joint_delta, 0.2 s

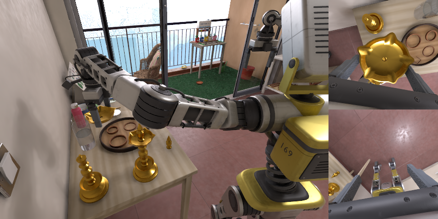R joints 135 19 -103 83 -48 98 -117, 400 -53 416, 0 0 -100, 0 -100 0, 110. L joints 48 128 -49 76 113 -101 46, 135 664 346, 0 0 -100, 100 -6 0, 108. Torso joints 466. Base. Camera -386 462 689, 84 -4 -54, -7 -100 -2

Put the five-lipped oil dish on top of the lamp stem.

R500502500502499499499500 L498501503502500499502490 B500500532
